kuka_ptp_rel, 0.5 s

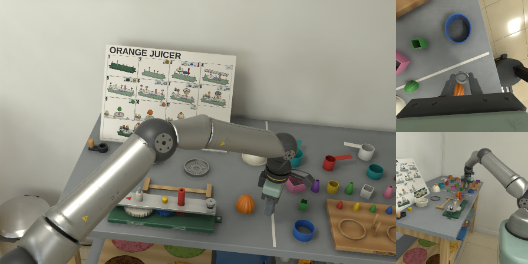R joints 36 59 -33 60 30 68 41, 463 -531 63, 1 0 -100, -95 30 -1, 31. Torso joints 532. Base. Camera -473 -351 990, 81 4 -59, 9 -99 5

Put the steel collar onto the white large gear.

PTP_REL {A1 -12.67, A2 -18.03, A3 -0.78, A4 22.16, A5 -6.58, A6 -4.48, A7 -15.61}
GRIP(20.7)
